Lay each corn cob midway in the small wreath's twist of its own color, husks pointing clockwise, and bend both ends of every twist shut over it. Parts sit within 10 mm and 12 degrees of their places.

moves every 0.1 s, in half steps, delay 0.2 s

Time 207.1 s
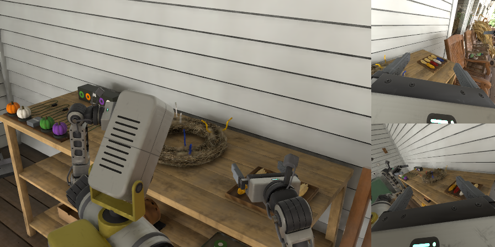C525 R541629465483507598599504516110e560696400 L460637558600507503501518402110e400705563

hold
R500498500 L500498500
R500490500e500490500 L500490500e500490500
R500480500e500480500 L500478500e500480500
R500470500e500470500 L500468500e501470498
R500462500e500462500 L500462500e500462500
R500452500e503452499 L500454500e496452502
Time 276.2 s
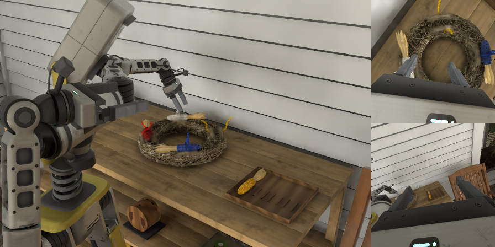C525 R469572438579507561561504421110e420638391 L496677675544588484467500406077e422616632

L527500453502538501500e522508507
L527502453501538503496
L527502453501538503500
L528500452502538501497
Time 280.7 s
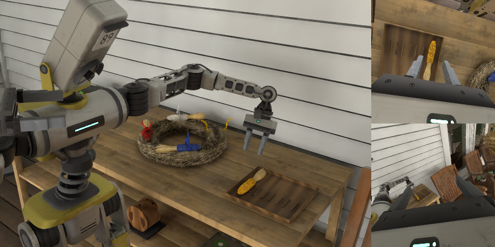C525 R440572422595507530530504405110e377638394 L558677569475592470423500563050e502616604

L501592498
L500598500
L502594501
L502576501
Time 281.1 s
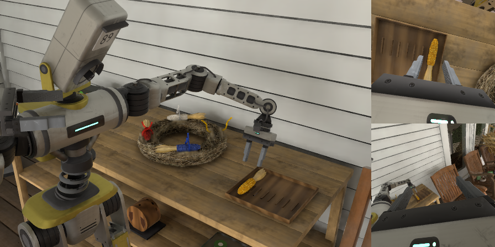C525 R439572422595507530530504405110e377638394 L558692569475592470423500564050e506617601

L500556500
L500538500
L500526500
L502514501
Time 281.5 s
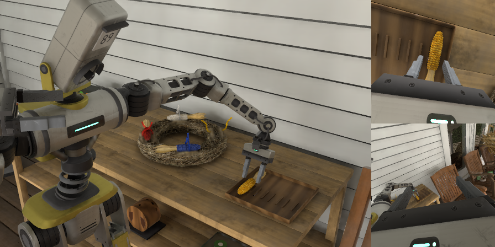C525 R440572422595507530530504405110e377638394 L558708569475592470423500563050e512619595

L500508500
L500504500
hold
hold
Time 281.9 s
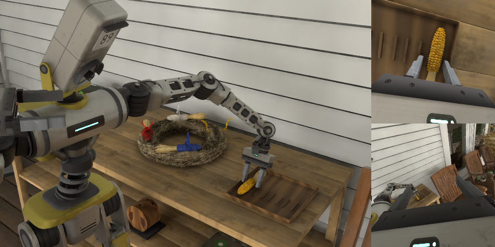C525 R440572422595507530530504405110e377638394 L558712569475592470423500563050e513621593

L500500500500500500470
hold
hold
hold
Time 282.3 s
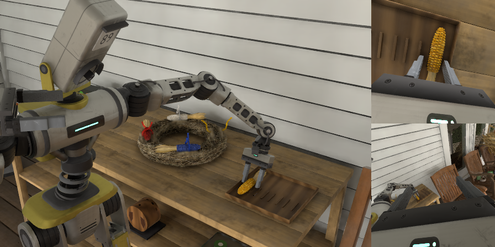C525 R440572422595507530530504405110e377638394 L558713569475592470423500563033e513621593

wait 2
L500474500
L500446500500498500500
L500426500500490500500
L500424500500482500500
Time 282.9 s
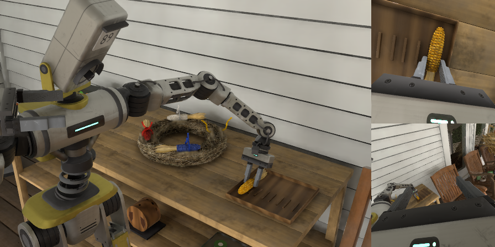C525 R440572422595507530530504405110e377638394 L558709569475592470423500563031e511619596

L502440501500472500500
L502460501499464502500
L502474501497462501500e471496527
L503478502498462499500e470498526
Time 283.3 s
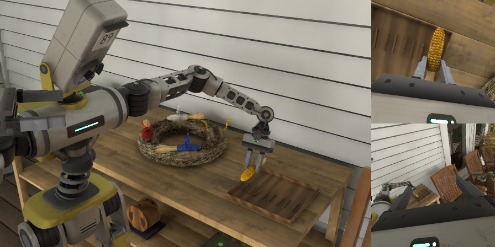C525 R439572422595507530530504405110e377638394 L559695569480592467414500550031e504616603

L502480504500462500500e471498524
L501482506500460500500e472496522
L501482506500462500500e468496520
L500480507500462500500
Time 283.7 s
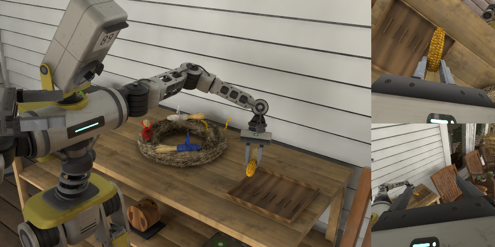C525 R440572422595507530530504405110e377638394 L559691570489592462404500527031e499616607

L502482508500462500500
L501482510500460500500
L501482513500460500500
L499482513500462500500
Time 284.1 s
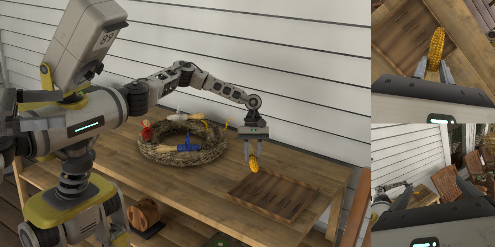C525 R440572422595507530530504405110e377638394 L559687571502592461400500495031e491614612

L499484513500462500500
L499484516500462500500
L498484518500462500500
L498486518500462500500e472494511
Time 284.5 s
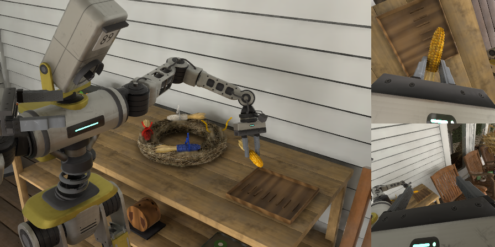C525 R440572422595507530530504405110e377638394 L559684574512592463404500471031e487612614

L497488519500462500500
L498488522500460500500
L498490522500460500500
L498490522500462500500
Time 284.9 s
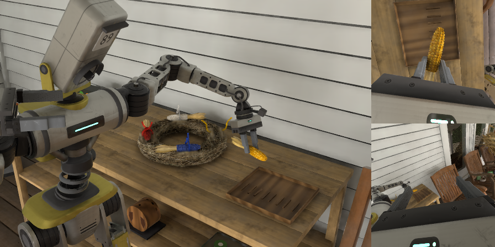C525 R440572422595507530530504405110e377638394 L559681578522592467416500445031e481610616

L496492526500462500500
L494492525500462500500
L494494525500462500500e482484503
L495494527500460500500e482488503
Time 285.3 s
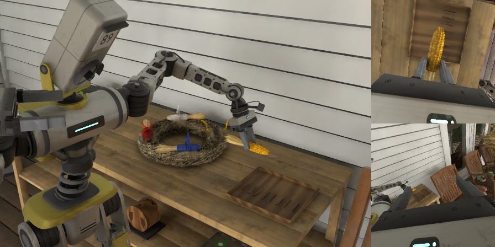C525 R440572422595507530530504405110e377638394 L558679583530592475436500424031e476606617

L494496529500460500500
L494498529500462500500
L494498529500462500500
L494498529500462500500
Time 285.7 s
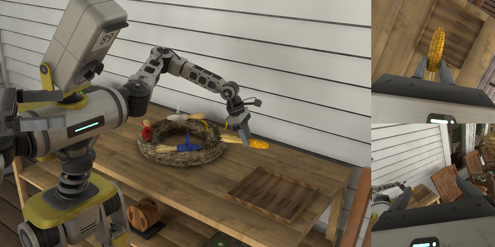C525 R440572422595507530530504405110e377638394 L557677589536592486463500407031e472602617

L494498529500460500500
L492500531500460500500e493492500
L492500531500462500500
L490500531500462500500
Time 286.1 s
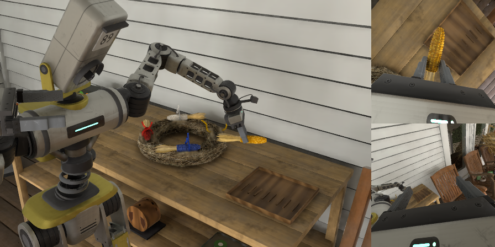C525 R440572422595507530530504405110e377638394 L556677595539592495487500401031e471599617

L490500531500460500500
L490500531500460500500
L490498534500462500500
L490498534500462500500
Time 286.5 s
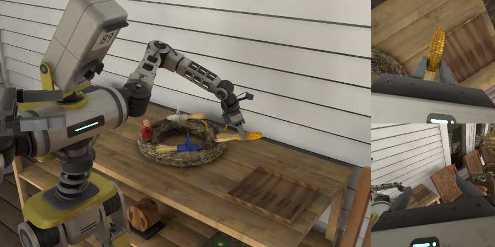C525 R440572422595507530530504405110e377638394 L554677601539592506516500401031e470597617

L488500535500460500500
L488500535500460500500e500502500
L488500535502462501500e499504502
L488500535500462500500
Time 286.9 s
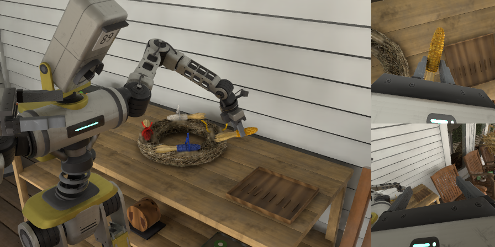C525 R440572422595507530530504405110e377638394 L552677608535592517543500410031e469595616

L487500536500462500500
L487500539500462500500
L484500540502462501500
L484500540502460501500
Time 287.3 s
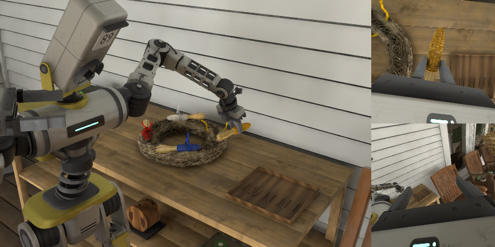C525 R440572422595507530530504405110e377638394 L549677616529592526567500426031e469596617

L483500541501460498500
L484500544501462498500
L483500546500462500500
L481500545500462500500
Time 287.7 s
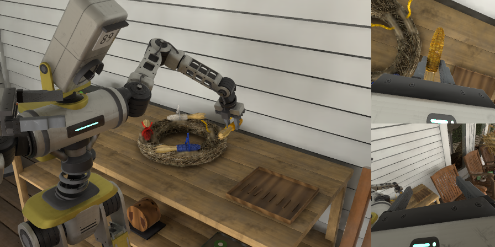C525 R440572422595507530530504405110e377638394 L545678626519592534587500451031e471595616

L481500549500462500500e502506501
L479502553500462500500e503512502
L478504557500462500500
L476506561500462500500
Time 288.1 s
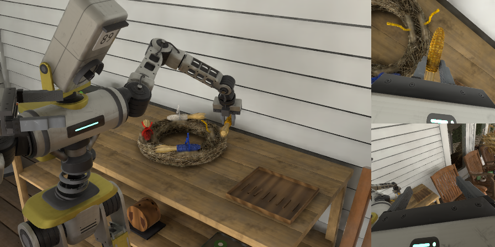C525 R440572422595507530530504405110e377638394 L541678636509592538597500478031e471596616

L476508568500462500500
L473510573500464500500
L477510566500476500500
L483510549502490501500
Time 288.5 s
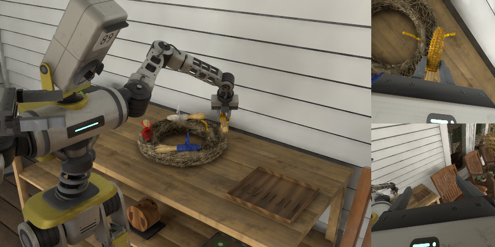C525 R439572422595507530530504405110e377638394 L537679648499592539600500502031e473598616

L490506527
L496504510
hold
hold
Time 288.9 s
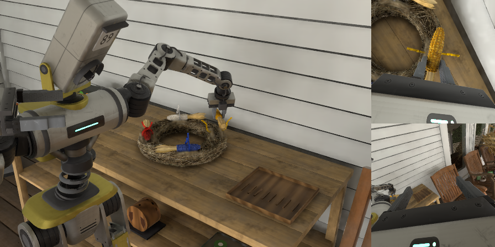C525 R440572422595507530530504405110e377638394 L533681659494592539599501513031e475600616

L501500498
L501500498500498500500
hold
L500500500
L500504500
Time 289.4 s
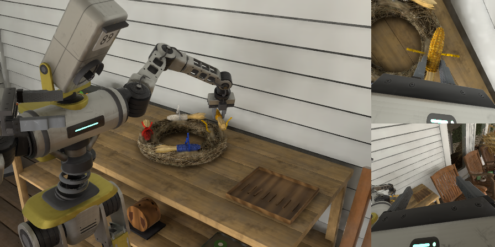C525 R440572422595507530530504405110e377638394 L533681659494592539599500514031e475600616

L501526498e503516502
L501550498
L501564498
L500564500
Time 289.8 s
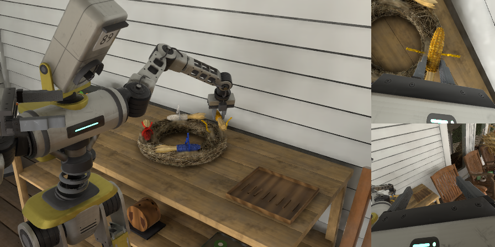C525 R439572422595507530530504405110e377638394 L533684659494592539599501514031e475601617

L499550497
L498532499
L500518500
L500512500498500499540
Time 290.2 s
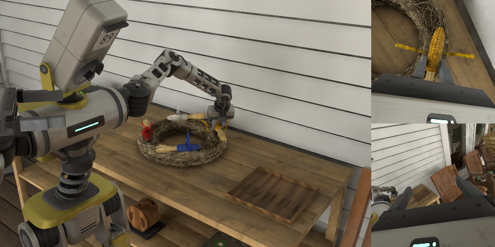C525 R440572422595507530530504405110e377638394 L534696658494592539599501514031e480606616

L500506500500500500540
L500500500500500500540
L500500500500500500539
hold
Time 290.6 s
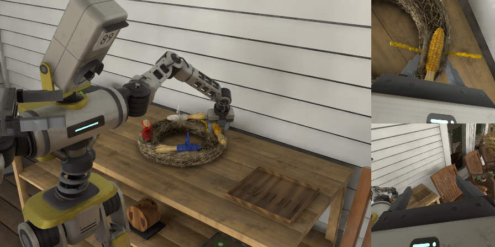C525 R440572422595507530530504405110e377638394 L534699658494592539599500514071e481608616

hold
hold
hold
L497498512500494500500
L494496525500486500500
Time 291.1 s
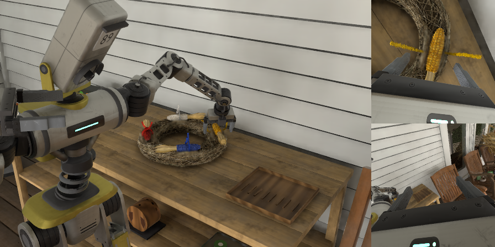C525 R440572422595507530530504405110e377638394 L534699658494592539599500514110e481608616

L495496527500486500500
L498498522500488500500
L498498515
L497498508
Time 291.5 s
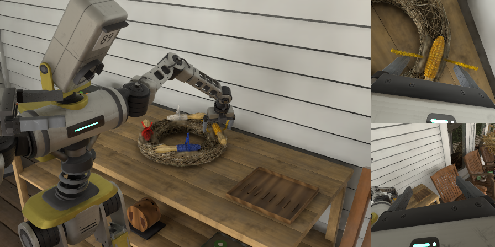C525 R440572422595507530530504405110e377638394 L533699663491592538598500522110e482609615

hold
hold
L499500502500500500460
L499500502500498500460
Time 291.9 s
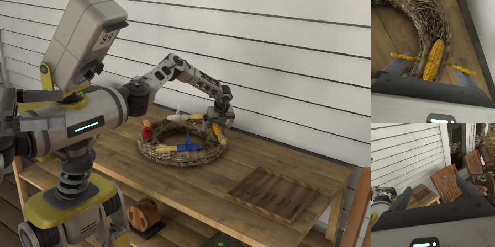C525 R440572422595507530530504405110e377638394 L532699664490592538597500524110e483610615

L501500503500500500490
L502506501500500500490
L503504499500500500472
L501500498
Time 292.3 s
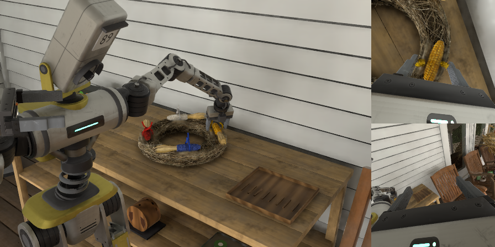C525 R440572423595507530530504405110e377638394 L532699665490592538597500524080e483610615

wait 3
L500502500500500500495
hold
hold
L500502500500500500529
hold
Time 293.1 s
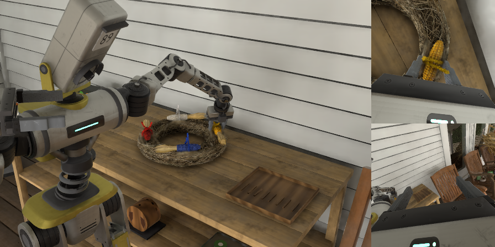C525 R439572422595507530530504405110e377638394 L532698664490592538597500524051e483610615

hold
hold
L500488496e486496503
L502468489
